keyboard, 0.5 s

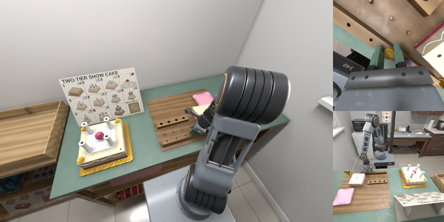R 154 617 397, -31 94 15, 45 0 89, 27. Base. Camera 683, 0 75 66, 100 0 0

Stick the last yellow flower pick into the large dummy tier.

> a1 r46 x6
